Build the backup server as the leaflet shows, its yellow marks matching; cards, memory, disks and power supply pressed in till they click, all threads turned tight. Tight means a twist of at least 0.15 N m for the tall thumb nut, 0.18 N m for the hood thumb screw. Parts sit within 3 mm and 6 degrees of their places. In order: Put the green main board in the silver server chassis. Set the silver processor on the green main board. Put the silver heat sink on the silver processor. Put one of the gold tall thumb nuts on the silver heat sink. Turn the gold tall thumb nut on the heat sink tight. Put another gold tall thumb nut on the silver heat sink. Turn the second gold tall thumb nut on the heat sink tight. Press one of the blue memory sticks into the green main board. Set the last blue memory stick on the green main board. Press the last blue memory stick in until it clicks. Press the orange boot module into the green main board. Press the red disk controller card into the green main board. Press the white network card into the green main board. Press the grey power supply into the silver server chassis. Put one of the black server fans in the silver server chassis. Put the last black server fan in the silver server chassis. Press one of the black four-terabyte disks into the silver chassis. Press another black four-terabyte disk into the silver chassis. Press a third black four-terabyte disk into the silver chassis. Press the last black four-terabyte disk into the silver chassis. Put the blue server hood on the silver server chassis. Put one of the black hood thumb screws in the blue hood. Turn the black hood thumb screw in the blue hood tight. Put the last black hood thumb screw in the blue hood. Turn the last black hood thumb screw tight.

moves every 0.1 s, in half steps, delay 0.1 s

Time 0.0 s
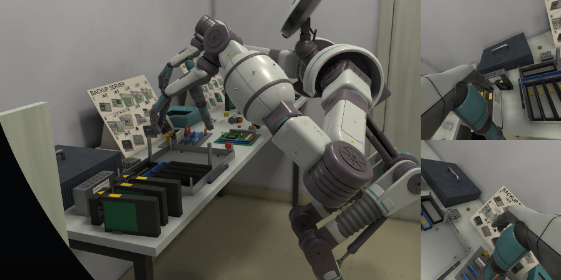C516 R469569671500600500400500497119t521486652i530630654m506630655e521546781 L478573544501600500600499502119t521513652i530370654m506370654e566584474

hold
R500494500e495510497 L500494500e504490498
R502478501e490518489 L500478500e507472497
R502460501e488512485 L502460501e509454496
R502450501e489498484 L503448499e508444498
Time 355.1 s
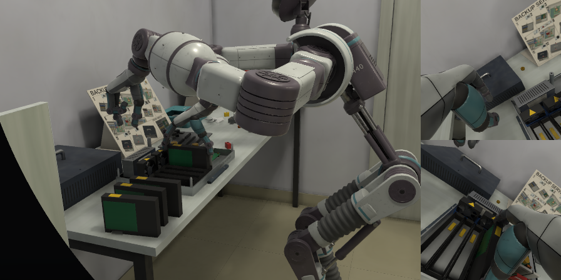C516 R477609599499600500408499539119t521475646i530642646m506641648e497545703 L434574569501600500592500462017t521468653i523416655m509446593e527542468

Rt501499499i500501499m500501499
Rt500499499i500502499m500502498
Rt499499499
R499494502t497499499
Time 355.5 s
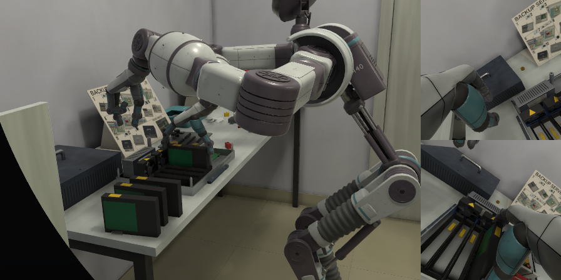C516 R477608599499600501408499539119t522474644i530643644m506642646e497545703 L434574569501600500592500462017t521468653i523416655m509446593e527542468

R499484502t499500499i500499500
R500470500i500499501m500500501
R501456498t501500500e499472497
R500448500m500501500e500446496
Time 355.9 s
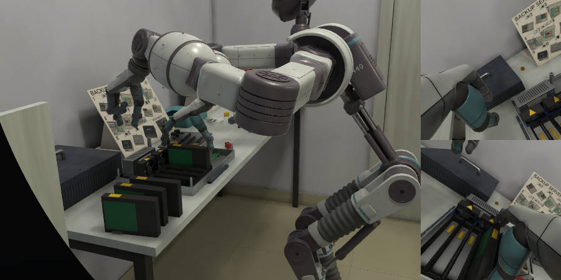C516 R477604599499600500408499540119t521474643i530643645m506643646e497544703 L434574569501600500592500462017t521468653i523416655m509446593e527542468

R500442500t501499500i500501500e503420499
R500444500t501498500e506418499
R502456501m500501499e508424495
R500474500t500499500e507442497
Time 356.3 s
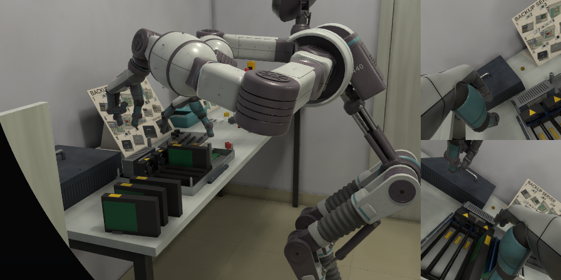C516 R477593599499600501408499540119t522472643i530644645m506644646e498530703 L434574569501600500592500462017t521468653i523416655m509446593e527542468

R500488500
hold
hold
hold
B500499500
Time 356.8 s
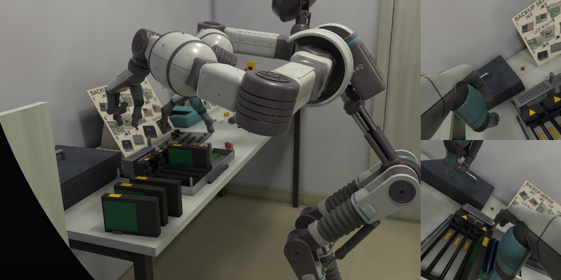C516 R477590599499600501408499540119t521472643i530644645m506645645e499522702 L434574569501600500592500462017t521468653i523416655m509446593e527542468

B500496500
B500492500
B500488500
B500483500
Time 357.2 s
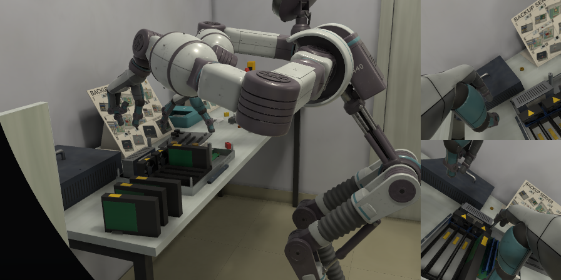C516 R478590601499600501408499540119t521472643i530644645m506645645e499522704 L435574570501600500592500462017t521468653i523416655m509446593e527542469

B500479500
B500476499
B499473499
B499470500
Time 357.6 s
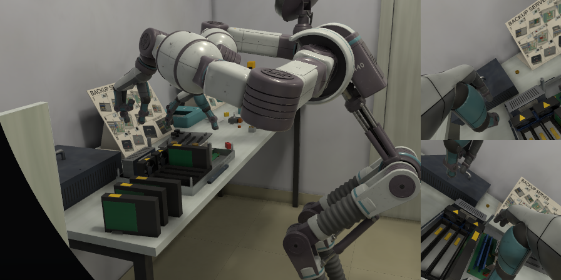C516 R481590610499600501408499540119t521472643i530644645m506645645e502522711 L438574579501600500592500461017t521468653i523416655m509446593e530542477

B500467500
B500464500
B500462499
B499461499
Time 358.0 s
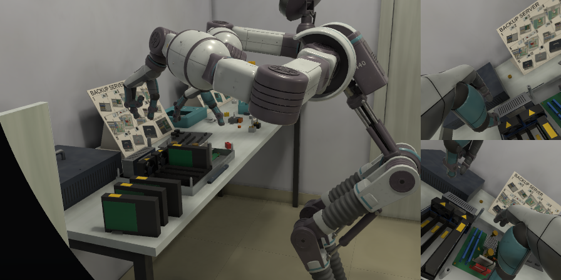C516 R487590622499600501408499540119t521472643i530644645m506645645e508522724 L444574592501600500592500461017t521468653i523416655m509446593e536542489

B499461499
R500500500 B499461500
B500461500
B500461500
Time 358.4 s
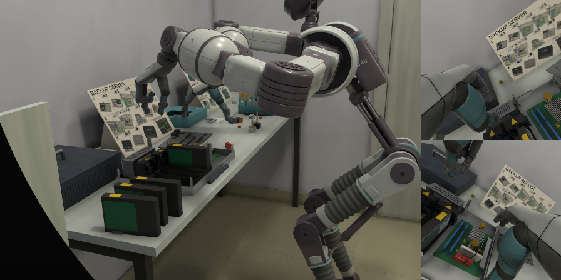C516 R494590638499600501408499540119t521472643i530644645m506645645e515522739 L451574608501600500592500461017t521468653i523416655m509446593e542542505

B500461499
B500463499
B499465499
B499468500
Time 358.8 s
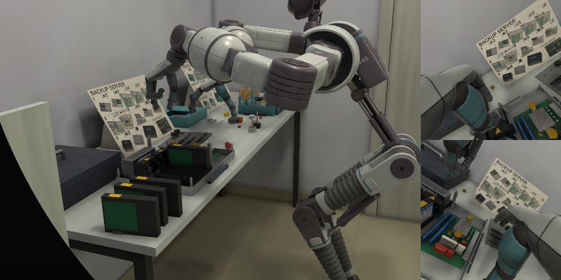C516 R500590653499600501408499540119t521472643i530644645m506645645e521522754 L457574623501600500592500461017t521468653i523416655m509446593e548542520

B500471500
B500474500
B500477500
B500480500
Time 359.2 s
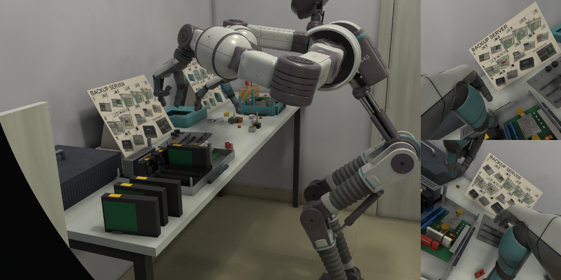C516 R504590664499600501408499540119t521472643i530644645m506645645e526522766 L461574634501600500592500461017t521468653i523416655m509446593e553542531

B500484500
B500489500
B500494500
hold
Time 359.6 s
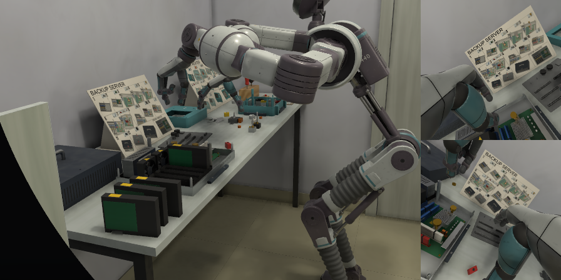C516 R507590670499600500408499540119t521472643i530644645m506645645e529522772 L464574639500600500592500461017t521468653i523416655m509446593e555542537

hold
hold
hold
hold
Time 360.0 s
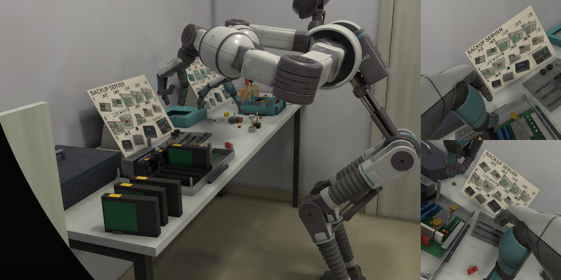C516 R507590669499600501408499540119t521472643i530644645m506645645e529522773 L464574639501600500592500461017t521468653i523416655m509446593e556542538

Li500499500
Lt500511502i499485500m499498506
Lt499534501i499459495m498480531
Lt499559490i502439484m496438546
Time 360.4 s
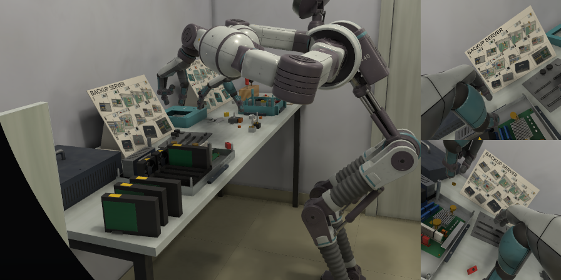C516 R507590669499600501408499540119t521472643i530644645m506645645e529522773 L464574639501600500592500461027t521474654i522408655m508445597e556542538

Lt499560480i506444478m497407532
Lt498543478i505468484m499420509
Lt499521484i506483488m501455493
Lt502507492m501480492
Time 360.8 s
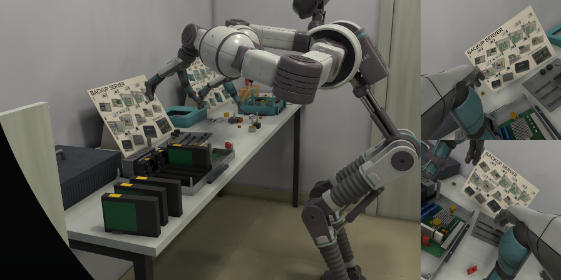C516 R507590670499600501408499540119t521472643i530644645m506645645e529522773 L464574639501600500592500461119t519540636i527346635m505353637e556542538

Lt502503496
hold
R500500504 L500502496t500498501i500502502m500502502
R500496523 L499506478t500494505i500506506m500506506
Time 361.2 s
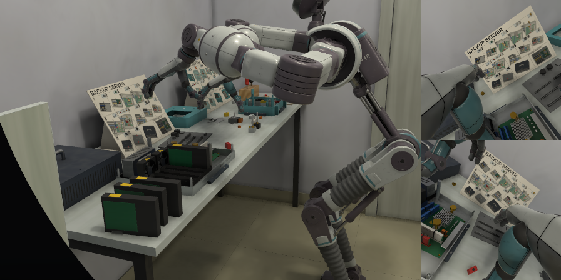C516 R507590670499600501408499540119t521472643i530644645m506645645e529522773 L464574639501600500592500461119t521544630i530340630m506340632e556542538

R499492547e515482547 L498510454t500491509i500509509m500509509
R499486573e530446569 L496514427500498500500t500495506i500505504m500505504
R501482593e541444589 L497518406t500496504i500505504m500505504
R501476604e547466602 L497522392500498500500t500498502i500501500m500501500
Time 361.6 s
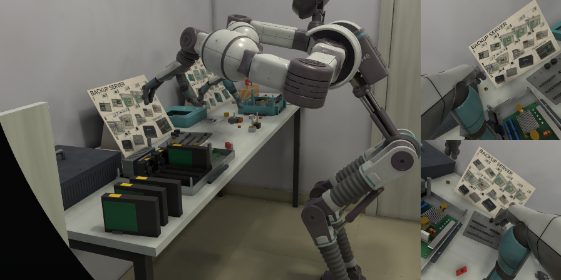C516 R506588681499600501408499540119t521472643i530644645m506645645e532518781 L463577628500600500592500462119t521536638i530348638m506348639e562544535

R501480612e551488610 L496526389500498500500t500494502i500505503m500503501
R498480612e558492612 L494526390t500501499i500500501m500501501
R498482612e564494609 L495526388498498499500t500499501m500499500
R498478612e571496606 L495524388t500494504i500504502m500502501
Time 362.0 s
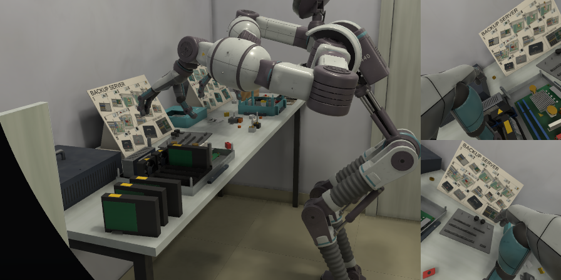C516 R507584704499600500408499540119t521472643i530644645m506645645e543513804 L462582605500600501593500462119t522534639i530350640m506350641e577549531

R498478612501500498500e577496603 L495524388500496500500t500502499i500502501m500501501
R499478610e582496596 L495524388t500501500i500502501m500501500
R498480612e587502595 L495524388t500493503i500506503m500503501
R501480612e592506591 L495524388497498501500t500501500i500499500m500500501
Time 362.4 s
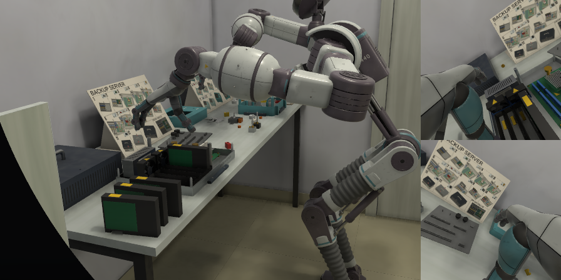C516 R507580727500600500408499540119t521472643i530644645m506645645e559512825 L460587582501600501593500464119t522533641i530352641m506351641e587552530

R503480613500500500500 L496524389t500499500i500501500
R506480610 L496524389498498499500t500505497i500496498m500498500e517508499
R511480611 L495524388e512510500
R516478609e605522566 L495526388500498500500e503510502
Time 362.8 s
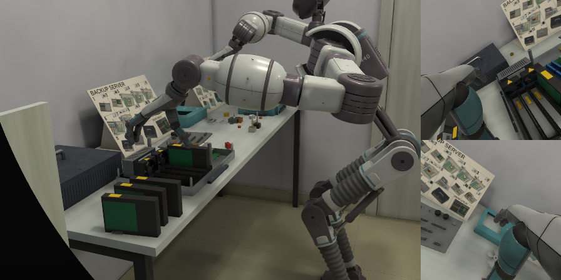C516 R508576750500600500408500539119t521472643i530644645m506645645e579514843 L459592558501600501594499465119t522532641i530353641m506351642e592554529

R519476609e608522561 L494524393i500499500e502504501
R526480609501500498500e613520554 L495522402497496501500e499504502
R529478608e615514546 L496520420e494502501
R535478607e617516540 L498522447
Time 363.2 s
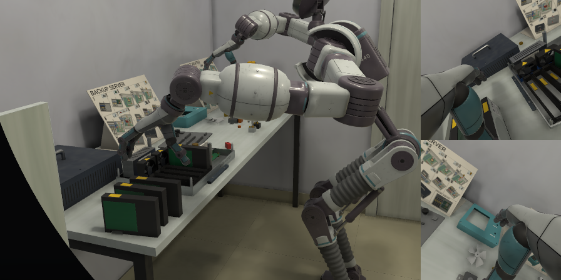C516 R512571773500600500408500539119t521472643i530644645m506645645e602518856 L458597537501600501594500466119t521533641i530351641m506351642e593556529

R538478604500500500500e618520534 L497522470
R543478600e618520527 L499514487
R548478601e619520520
R551478600
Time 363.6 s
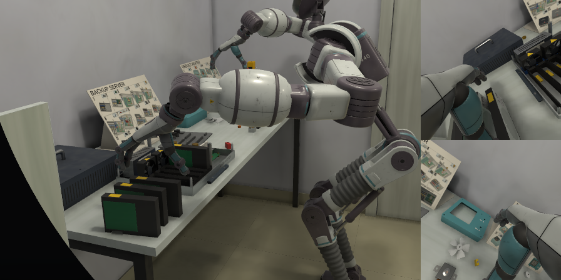C516 R521567794500600500408500539119t521472643i530644645m506645645e627522863 L457600531501600500594500466119t521533641i530351641m506351642e592556529

R553478599
R553478597
R553478597
R553478597
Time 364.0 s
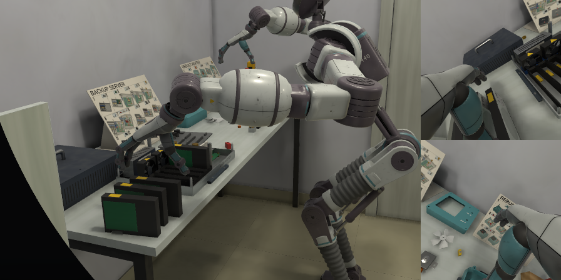C516 R532562815500600500408500539119t521472643i530644645m506645645e651528865 L457600531500600500594500467119t521533641i530351641m506351642e592556529

R555478596
R554478598
R552480594499500497500
R546482585
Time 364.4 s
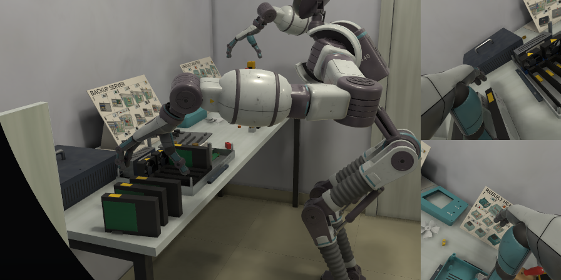C516 R543557835500600500408500539119t521472643i530644645m506645645e671534862 L457600531500600500594500467119t521533641i530351641m506351642e592556529

R540484572
R530488554
R521492539
R510496518
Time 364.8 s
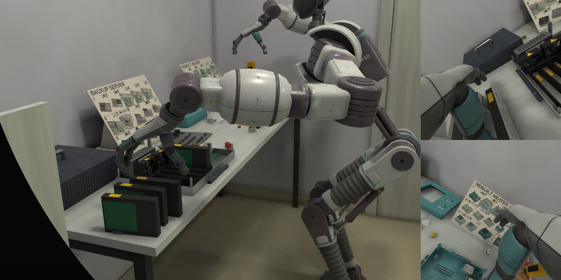C516 R551554849501600499408501539119t521472643i530644645m506645645e682537859 L457600531500600500594500467119t521533641i530351641m506351642e592556529

R503498507
hold
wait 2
L500502500
L499512502
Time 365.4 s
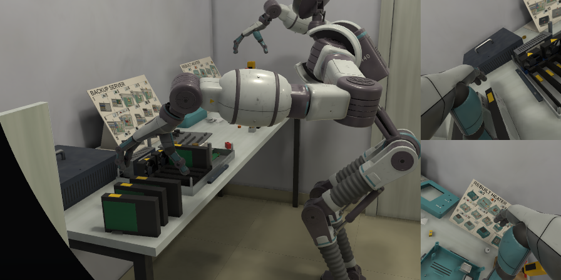C516 R552554850501600500408501539119t521472643i530644645m506645645e683538859 L457600531500600500594500467119t521533641i530351641m506351642e592556529

L497524501
L498534499
L498536499
L500534500
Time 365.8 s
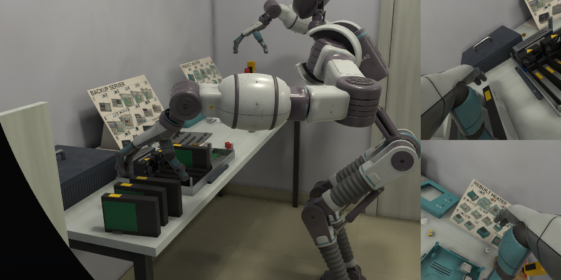C516 R552554850501600500408501539119t521472643i530644645m506645645e683538859 L457605531501600500594499467119t521533641i530351641m506351642e592556529

L502526501
L502514501
hold
hold
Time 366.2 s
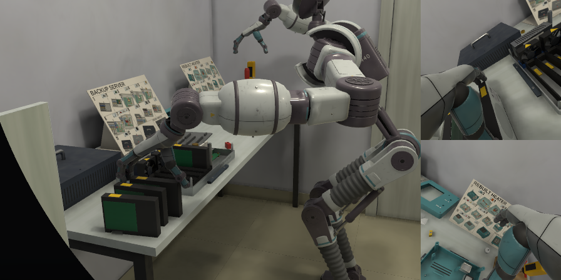C516 R552554850501600500408501539119t521472643i530644645m506645645e683538859 L457610531501600500594499467119t521533641i530351641m506351642e593556529

hold
Lt501497502i500503503m500504503
Lt501493504i500507505m500507505
Lt500490506i500510507m500510507
Lt500495504i500506504m500510507
Lt500504497i500505503m500505503
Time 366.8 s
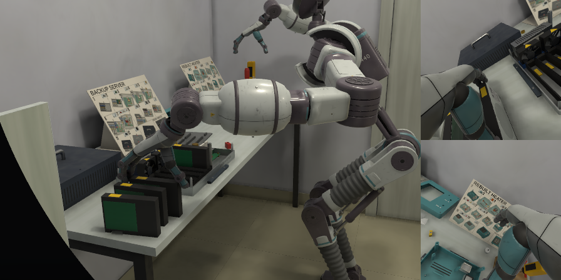C516 R552554850501600500408501539119t521472643i530644645m506645645e683538859 L457610531501600500594499467119t521529643i530357646m506357647e593556529

Lt500500499m500501500
Lt501487505i500511504m500504500
Lt501474509i500518505m500508500
Lt501470509i499520505m500511501
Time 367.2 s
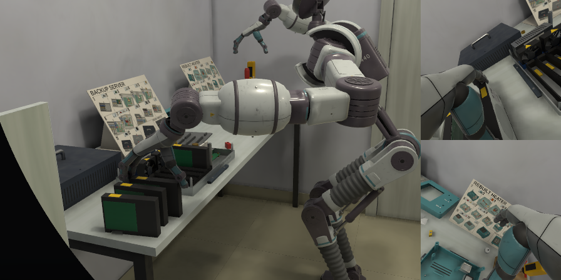C516 R552554850501600500408501539119t521472643i530644645m506645645e683538859 L457610531500600500594500467119t521529643i530361648m506361649e593556529

Lt501469508i499523507m500514503
Lt501469508
hold
hold
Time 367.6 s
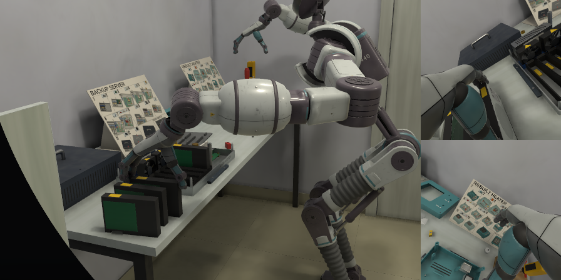C516 R552554850501600500408501539119t521472643i530644645m506645645e683538859 L457610531500600500594500466119t522524645i530361648m506362649e593556529

hold
L500482500e497506501
L500460500
R500500500 L499428502
